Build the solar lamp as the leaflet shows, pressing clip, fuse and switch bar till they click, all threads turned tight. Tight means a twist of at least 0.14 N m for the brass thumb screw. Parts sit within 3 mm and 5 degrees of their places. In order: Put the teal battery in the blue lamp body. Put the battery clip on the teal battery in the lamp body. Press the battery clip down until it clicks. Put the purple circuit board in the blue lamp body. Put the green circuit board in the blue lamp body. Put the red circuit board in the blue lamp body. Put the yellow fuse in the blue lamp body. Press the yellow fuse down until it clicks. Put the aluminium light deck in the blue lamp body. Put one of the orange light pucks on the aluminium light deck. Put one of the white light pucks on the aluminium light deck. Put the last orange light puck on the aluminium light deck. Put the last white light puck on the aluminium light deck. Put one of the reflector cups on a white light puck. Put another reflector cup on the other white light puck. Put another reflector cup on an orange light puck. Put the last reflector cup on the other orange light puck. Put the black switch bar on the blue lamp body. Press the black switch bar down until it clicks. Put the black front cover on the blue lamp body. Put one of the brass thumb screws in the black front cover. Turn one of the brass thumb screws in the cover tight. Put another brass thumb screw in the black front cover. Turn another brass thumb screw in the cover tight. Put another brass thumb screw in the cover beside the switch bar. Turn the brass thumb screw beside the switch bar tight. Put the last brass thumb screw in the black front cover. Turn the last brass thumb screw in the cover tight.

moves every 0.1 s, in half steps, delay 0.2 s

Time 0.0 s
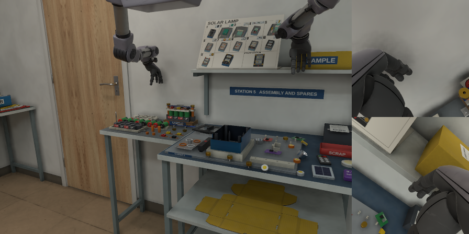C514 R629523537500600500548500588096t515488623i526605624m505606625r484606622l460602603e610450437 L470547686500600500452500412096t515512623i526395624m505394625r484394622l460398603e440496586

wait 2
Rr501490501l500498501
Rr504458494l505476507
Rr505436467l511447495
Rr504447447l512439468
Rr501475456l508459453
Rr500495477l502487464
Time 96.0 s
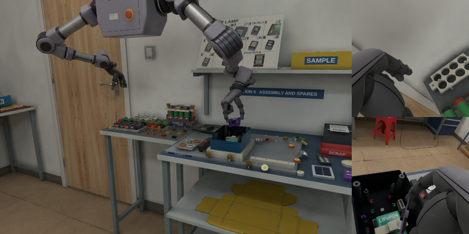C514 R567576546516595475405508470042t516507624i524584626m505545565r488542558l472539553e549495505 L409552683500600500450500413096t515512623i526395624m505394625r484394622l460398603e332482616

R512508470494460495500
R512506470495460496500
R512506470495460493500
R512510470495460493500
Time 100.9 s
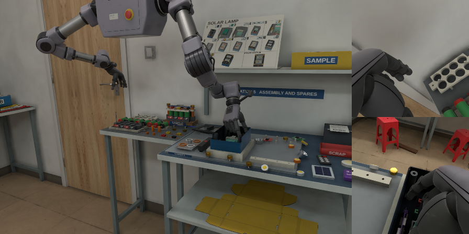C514 R573588533537592485442511419046t515505624i524588626m505544571r489541563l473538557e524509506 L409552683500600500450500413096t515512623i526395624m505394625r484394622l460398603e332482616

R500486500r500500502l500500501
Rm500500501
hold
R501500498
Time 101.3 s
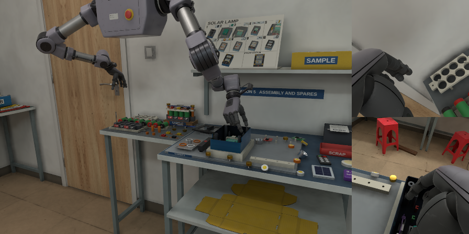C514 R573583533537592485442511419047t515504624i524588626m505544574r489540566l473538559e527505503 L409552683500600500450500413096t515512623i526395624m505394625r484394622l460398603e332482616

hold
hold
hold
hold
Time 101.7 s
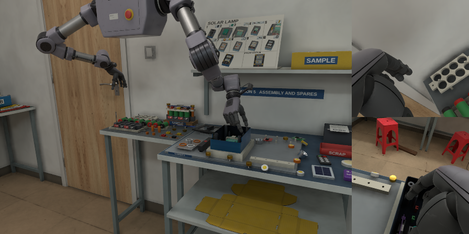C514 R573583532537592485442510419047t515504624i524588626m505544574r489540566l473538559e527505503 L409552683500600500450500413096t515512623i526395624m505394625r484394622l460398603e332482616

Rt500497500i500504500
Rt500492500i501510500
Rt500487499i501514499
Rt500487499i501512499
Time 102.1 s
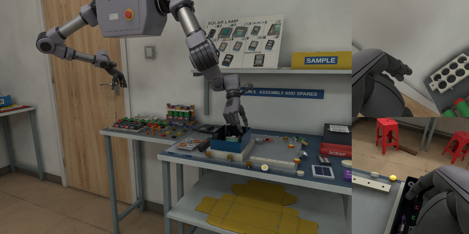C514 R573583532537592485442510419052t515501625i525592626m505544574r489540566l473538559e527505503 L409552683500600500450500413096t515512623i526395624m505394625r484394622l460398603e332482616

Ri501507499
Rt500496499
hold
hold
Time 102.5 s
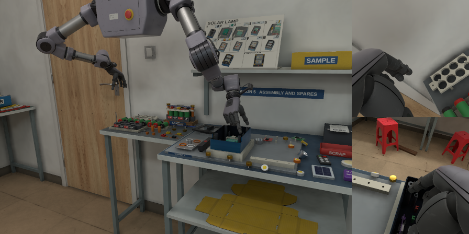C514 R573583533537592485442510419071t515489623i526605625m505544574r489540566l473538559e527505503 L409552683500600500450500413096t515512623i526395624m505394625r484394622l460398603e332482616

Rt501507501i500498501
Rt500510501i499494501
Rt500513501i499491501
Rt500511498i499490500
Rt500511493i499490499
Rt500511488i499490494
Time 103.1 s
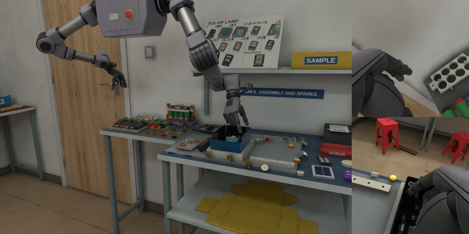C514 R573583533537592485442510419056t515500624i525597626m505544574r489540566l473538559e527505503 L409552683500600500450500413096t515512623i526395624m505394625r484394622l460398603e332482616

Rt500511486i499490490
Rt500509490i499490486
Rt500504495i499490489
Rt500503499i500496494
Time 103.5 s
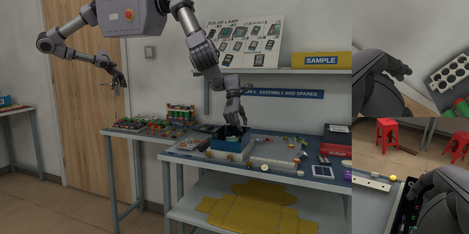C514 R573583533537592485442510419034t515514611i524583618m505544574r489540566l473538559e527505503 L409552683500600500450500413096t515512623i526395624m505394625r484394622l460398603e332482616

Ri500500499
Rt500501500i500499500
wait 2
R512502497499516497500
R524504492499530497500
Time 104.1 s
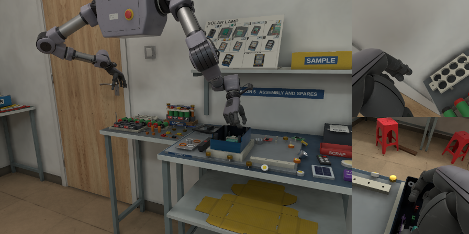C514 R573583533537592485442510419026t515518609i523575610m505544574r489540566l473538559e527505503 L409552683500600500450500413096t515512623i526395624m505394625r484394622l460398603e332482616

R534504490497538496500
R532504489496538498500
R529504490496538498500
R529504490496536498500
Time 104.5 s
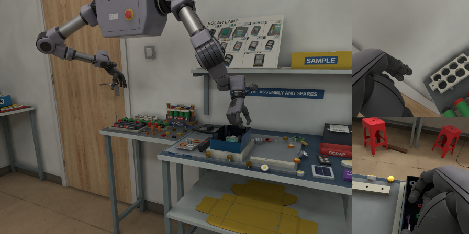C514 R578584530535591476427511433026t515518609i523575610m505544574r489540566l473538559e537503505 L409552683500600500450500413096t515512623i526395624m505394625r484394622l460398603e332482616

R530504488496536498500
R527504491496534498500
R519502494498522499500
hold
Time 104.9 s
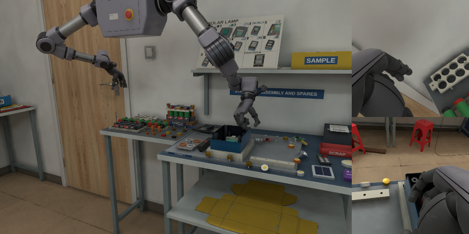C514 R584585528529589465412510454026t515518609i523575610m505544574r489540566l473538559e545501509 L409552683500600500450500413096t515512623i526395624m505394625r484394622l460398603e332482616

hold
hold
B500499500
B500495500
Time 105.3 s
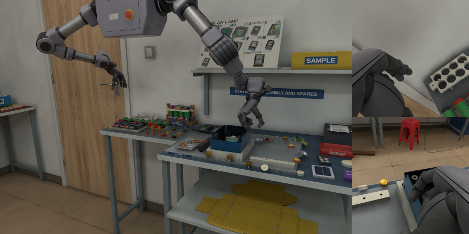C514 R585585527527589463409510460026t515518609i523575610m505544574r489540566l473538559e547501509 L409552683500600500450500413096t515512623i526395624m505394625r484394622l460398603e332482616

B500487500
B500477500
B501467501
B501459501
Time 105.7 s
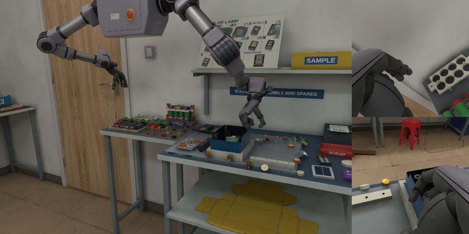C514 R589585525527589463409510459026t515518609i523575610m505544574r489540566l473538559e551501507 L413551681500600500450500413096t515512623i526395624m505394625r484394622l460398603e336482614

B502452501
B502445501
B502438501
R503498499 B501433501
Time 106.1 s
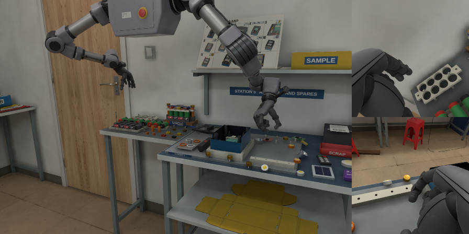C514 R606585516527589463409510459026t515518609i523575610m505544574r489540566l473538559e568501498 L429551672500600500450500413096t515512623i526395624m505394625r484394622l460398603e353482604

B501431501
B502428501
B502428501
B502426501
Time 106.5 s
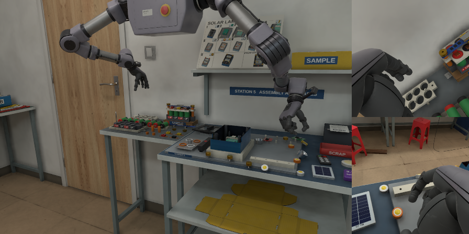C514 R632585503527589463409510459026t515518609i523575610m505544574r489540566l473538559e593501485 L454552658500600500450500413096t515512623i526395624m505394625r484394622l460398603e378482591

B502429502
B502431502
B502436501
B501441501
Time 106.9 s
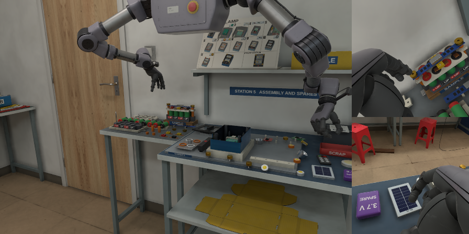C514 R658585490527589463410510458026t515518609i523575610m505544574r489540566l473538559e619501471 L480552644500600500451500413096t515512623i526395624m505394625r484394622l460398603e404482576

B501448501
B501456501
B501465500
B501473500
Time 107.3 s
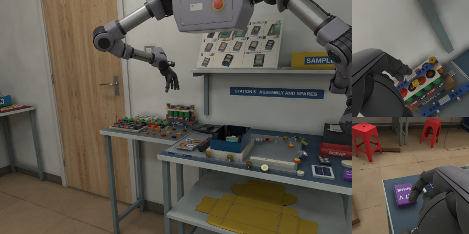C514 R678585479527589463410511458026t515518609i523575610m505544574r489540566l473538559e639501461 L500552633500600500451500413096t515512623i526395624m505394625r484394622l460398603e423482565

B500483500
B500493500
hold
hold
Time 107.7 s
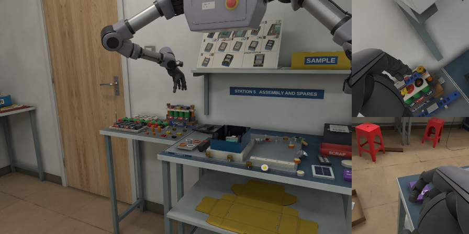C514 R685585476527589464410510458026t515518609i523575610m505544574r489540566l473538559e646501457 L507552629500600500451500413096t515512623i526395624m505394625r484394622l460398603e430482561

hold
hold
hold
hold
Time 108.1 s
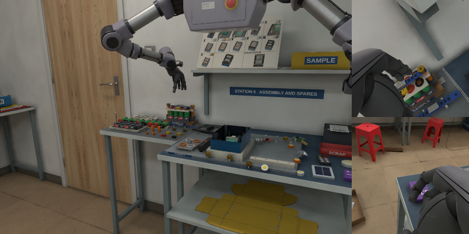C514 R685585476527589464410510458026t515518609i523575610m505544574r489540566l473538559e646501457 L506552630500600500451500413096t515512623i526395624m505394625r484394622l460398603e430482562

R483504516498514499500
R466510533496530500500
R457514542496538500500
R460514541496538500500
R461512539496536500500
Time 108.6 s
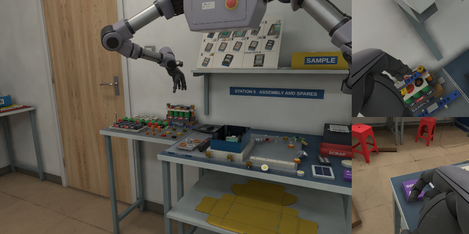C514 R680586480522588459405510471026t515518609i523575610m505544574r489540566l473538559e644505461 L506552630500600500451500413096t515512623i526395624m505394625r484394622l460398603e430482561

R458514540496536500500
R458514540496538500500
R459512538496538500500
R461512539496538500500
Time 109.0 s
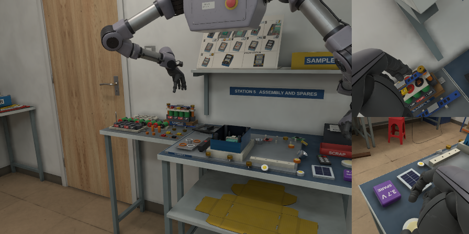C514 R671589488511587451401510496026t515518609i523575610m505544574r489540566l473538559e642509465 L506552630500600500451500413096t515512623i526395624m505394625r484394622l460398603e430482561

R461514539496536503500
R463514544496538503500
R467514553497538501500
R476512566497538501500
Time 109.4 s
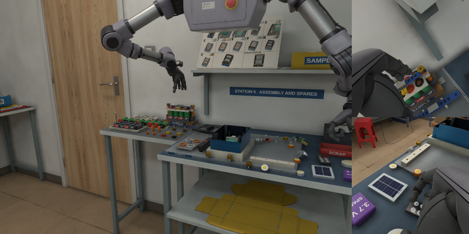C514 R662592496496585447403510522026t515518609i523575610m505544574r489540566l473538559e640512469 L506552630500600500451500413096t515512623i526395624m505394625r484394622l460398603e430482561

R484514579496536503500
R490514593496538503500
R494514599496538503500
R496512600496538503500
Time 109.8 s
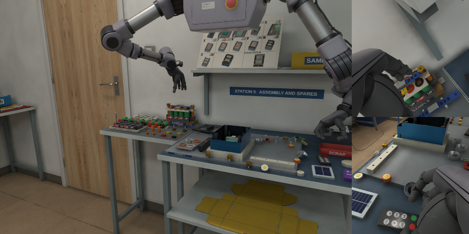C514 R657594510481583448412509547026t515518609i523575610m505544574r489540566l473538559e639517478 L506552630500600500451500413096t515512623i526395624m505394625r484394622l460398603e430482561

R496512600498536504500
R494512599498536504500
R494514599499538502500
R495514598499538502500
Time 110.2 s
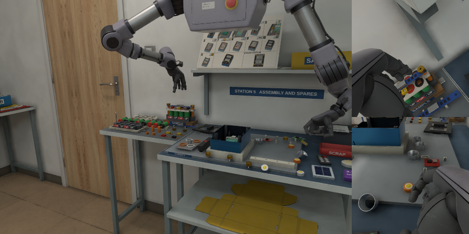C514 R655597531466581453427509568026t515518609i523575610m505544574r489540566l473538559e639521492 L506552630500600500451500413096t515512623i526395624m505394625r484394622l460398603e430482561

R495512598498536504500
R496512600498536504500
R495512593498534504500
R497508556499522502500
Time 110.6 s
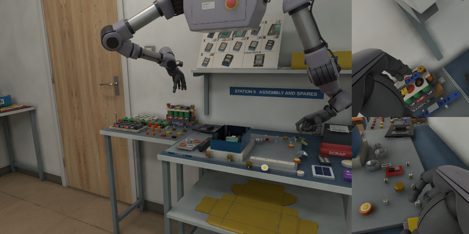C514 R653599552452579462448509585026t515518609i523575610m505544574r489540566l473538559e639523505 L506552629500600500451500413096t515512623i526395624m505394625r484394622l460398603e430482561

R498504521
R500500500501502498500
hold
R501500498
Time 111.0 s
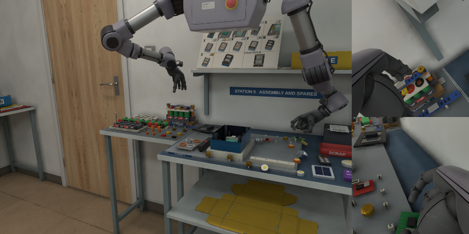C514 R652601563447578468459509591026t515518609i523575610m505544574r489540566l473538559e639523509 L506552630500600500451500413096t515512623i526395624m505394625r484394622l460398603e430482561

R500504500
R500518500
R500532500
R499534502
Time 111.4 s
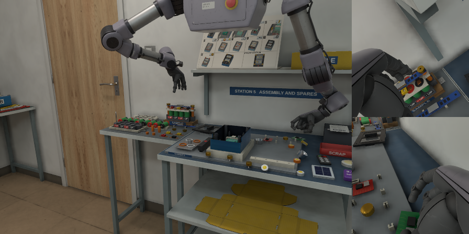C514 R652601562447579469460509591026t515518609i523575610m505544574r489540566l473538559e639523510 L506552630500600500451500413096t515512623i526395624m505394625r484394622l460398603e430482562

R499528502
R502524501
R500520500
R500512500
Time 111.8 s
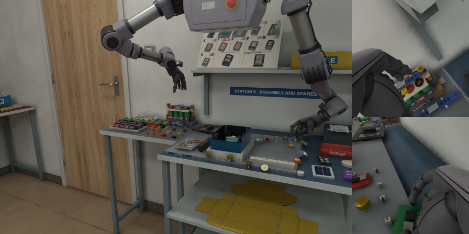C514 R652608562447579469460509591026t515518609i523575610m505544574r489540566l473538559e640522517 L506552630500600500451500413096t515512623i526395624m505394625r484394622l460398603e430482561

hold
hold
Rt500502500i500498500
Rt500505500i500495500
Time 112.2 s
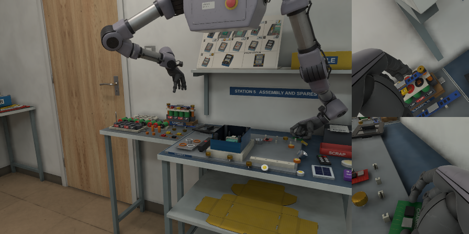C514 R652610563447579469460509591026t516518608i523574610m505544574r489540566l473538559e640521518 L506552630500600500451500413096t515512623i526395624m505394625r484394622l460398603e430482561

hold
Rt500504500i500495500
Rt499503500i499495500
Ri499495500
Rt499502500i499495500
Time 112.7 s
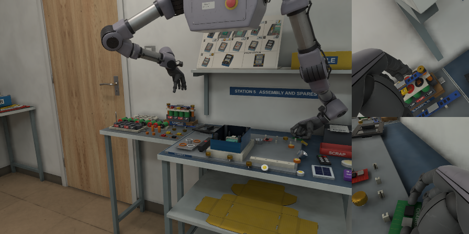C514 R652610563447579469460509591018t516523608i523569609m505544574r489540566l473538559e640521518 L506552630500600500451500413096t515512623i526395624m505394625r484394622l460398603e430482562

Rt499502500i500501500
Rt500499500i500499499
Rt500501499i500497498m500500499r500500499l500500499
Rt500502499i500494498m500500497r500500497l500500497
hold
R501500498t500503500m500500497r500500497
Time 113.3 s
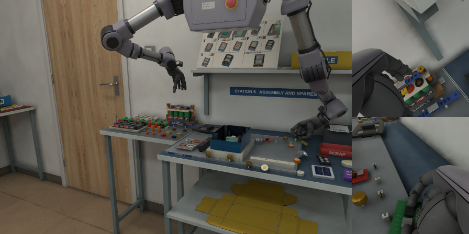C514 R652610563447579469460509591015t516524608i523566609m505544573r489540565l473538558e640521518 L506552630500600500451500413096t515512623i526395624m505394625r484394622l460398603e430482562

Rt500504499i500494498m500500497r500500497l500500498
Rm500500497l500500498
R501498498m500500497r500500497l500500498
R496480500503498495500m500500497r500500497l500501498
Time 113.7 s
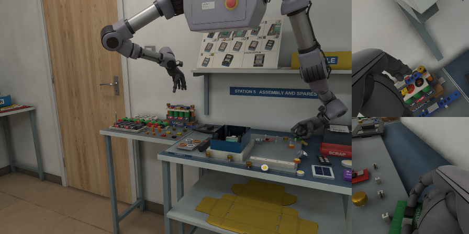C514 R652610563447579469460509591015t516525608i523566609m505544569r489540561l473538555e640521518 L506552630500600500451500413096t515512623i526395624m505394625r484394622l460398603e430482562

R490462502507496490500t500503499i500495498m500500497l500501498
R479464503513492482500t500501499i500497499m500500497r500501498
R471478504517490475500i500496499m500501499r500502499l500501499
R468488507521490470500t501502499
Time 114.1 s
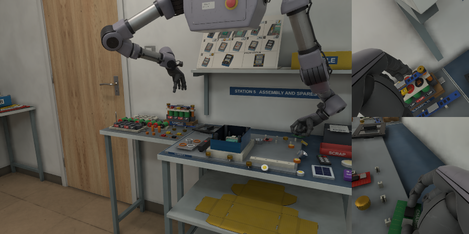C514 R651604563454584471457508590015t515525608i523566610m505544566r489540558l473539553e635524508 L506552629500600500451500413096t515512623i526395624m505394625r484394622l460398603e430482562

R469490505521488470500t500501500i500497499m500500501r500501501l500500501
R471492504521488470500m500500502r500500502
R471492506522488473500r500499502
R469492505522488473500l500500501
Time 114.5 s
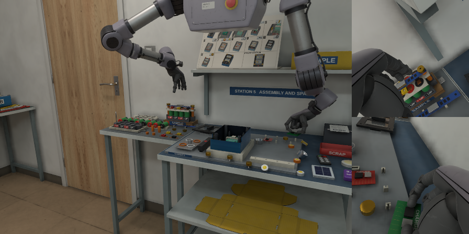C514 R646603564475595481451504587015t516525609i523566610m505544566r488542559l473539553e624527496 L506552630500600500451500413096t515512623i526395624m505394625r484394622l460398603e430482562

R471494504522488473500
R471494504525488472500
R471494504526488475500
R470494503526488475500
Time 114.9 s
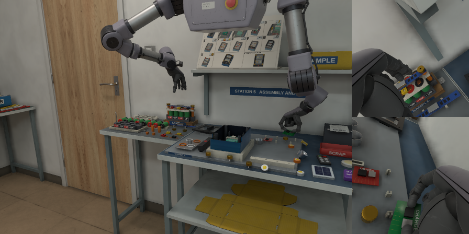C514 R640601566496600497444500583015t515525609i523566610m505544567r488541560l473539554e613527489 L506552630500600500451500413096t515512623i526395624m505394625r484394622l460398603e430482562

R471496504526488475500
R471498504526488475500
R474498503526488475500
R472496502527488476500
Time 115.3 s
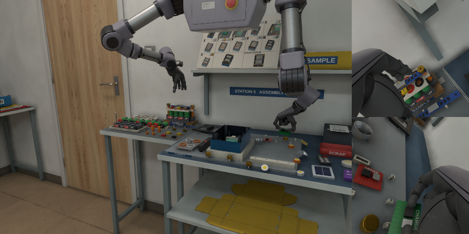C514 R635600567513598515437496578015t515525609i523566610m505544567r488541560l473539554e602526482 L506552630500600500451500413096t515512623i526395624m505394625r484394622l460398603e430482562

R472498502528488478500
R472498502528488478500
R474500503528488478500
R473500505530488479500
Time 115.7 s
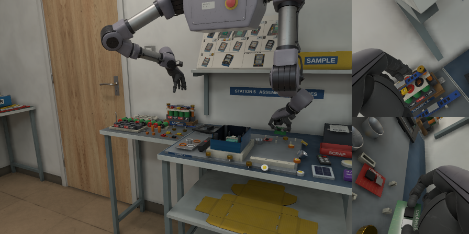C514 R630599569526590536430493571015t515525609i523566610m505544567r488541560l473539554e593524477 L506552630500600500451500413096t515512623i526395624m505394625r484394622l460398603e430482562

R474502503530488479500
R475502501530488479500
R474504503532488480500t501502499
R477510502528488483500t501501499
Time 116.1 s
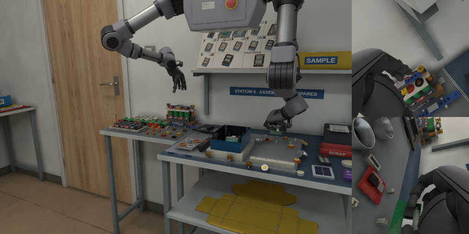C514 R625599570535575556423489563015t515525609i523566610m505544567r488541560l473539554e590521473 L506552630500600500451500413096t515512623i526395624m505394625r484394622l460398603e430482562

R481514502525490485500
R489510504516494490500
hold
hold
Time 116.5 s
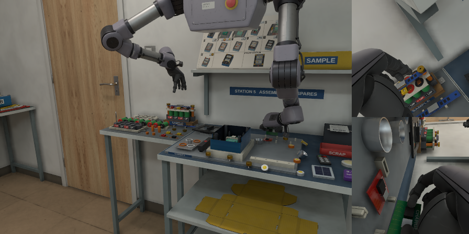C514 R621601571538561570418488556015t516525608i523566610m505544567r488541560l473539554e592521471 L506552630500600500451500413096t515512623i526395624m505394625r484394622l460398603e430482562

hold
R501474498
R500448500
R500434500
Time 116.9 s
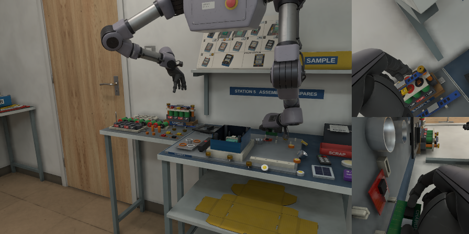C514 R621599571538560570418488555015t516525608i523566610m505544567r488541560l473539554e592521470 L506552630500600500451500413096t515512623i526395624m505394625r484394622l460398603e430482562

R500434500
R500436500
R500438500
R500462500
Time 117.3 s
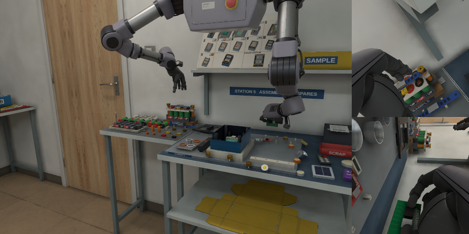C514 R621585571538560570418488555015t516525608i523566610m505544567r488541560l473539554e587517465 L506552630500600500451500413096t515512623i526395624m505394625r484394622l460398603e430482562

R500484500
hold
hold
hold
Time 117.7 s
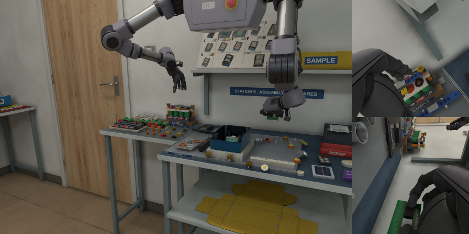C514 R621580571538560570418488555015t516525608i523566610m505544567r488541560l473539554e586516464 L506552630500600500451500413096t515512623i526395624m505394625r484394622l460398603e430482562

hold
R501500503
hold
R499500502
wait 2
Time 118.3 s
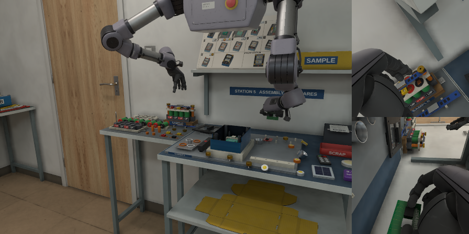C514 R621580571538560570418488555015t516525608i523566610m505544567r488541560l473539554e586516464 L506552630500600500451500413096t515512623i526395624m505394625r484394622l460398603e430482562

hold
R500506500 L500504500e500504500
R500518500e503518499 L500518500e500518500
R500534500e503534499 L500534500e501536498
R500546500e504544502 L502548501e510560485
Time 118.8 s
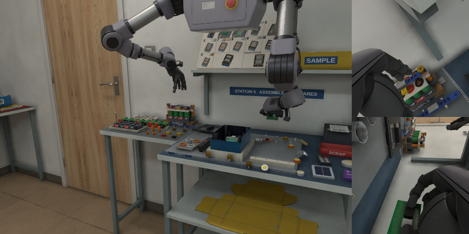C514 R621581571538560570418488555015t516525608i523566610m505544567r488541560l473539554e586517464 L506552630500600500451500413096t515512623i526395624m505394625r484394622l460398603e430484561

R500556500e505548503 L500556500e518576473
R500552500e504546502 L501552498e511564483
R500546500e503544499 L501546498e502548496
R499536502e499542497 L499536502e492532512
